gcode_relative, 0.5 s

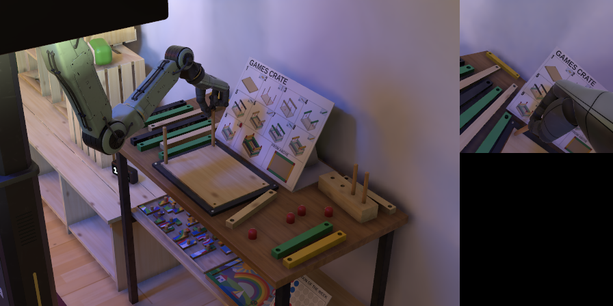R 630 126 144, 1 -3 -100, 100 -2 1, 0, tips 22 46 147, 23 60 150, 8 53 84, -13 50 74. Base. Camera -606 -1615 1289, 51 68 -52, 80 -60 0

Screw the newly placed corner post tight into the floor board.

G91 G1 X0.0 Y0.0 Z0.0 A0.0 B0.0 C0.0 S5.5
M100 (thumb) -7.3 -12.4 2.4
M100 (index) 3.5 12.5 3.0
